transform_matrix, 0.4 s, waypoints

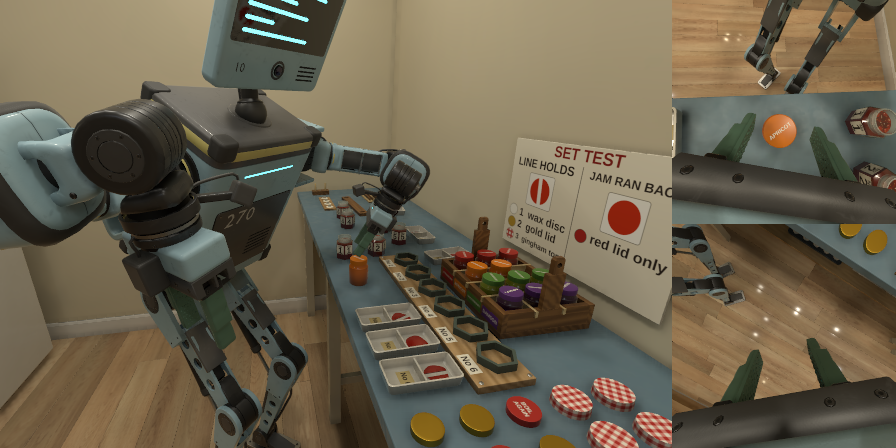R 406 -407 225, 2 19 -98, 99 -10 0, 55. L 330 149 108, -46 -21 -86, -42 91 1, 68. Base. Camera 706 -630 460, -47 82 -32, 87 49 -1
right matrix: 0.102 0.995 0.021 0.406 0.976 -0.104 0.192 -0.407 0.193 0.001 -0.981 0.225; gripper: 0.055
left matrix: -0.780 -0.424 -0.461 0.330 -0.371 0.906 -0.205 0.149 0.504 0.011 -0.863 0.108; gripper: 0.068
base: 0.000 0.000 0.000

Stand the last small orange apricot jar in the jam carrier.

left matrix: -0.780 -0.424 -0.460 0.328 -0.371 0.905 -0.206 0.147 0.504 0.010 -0.864 0.071
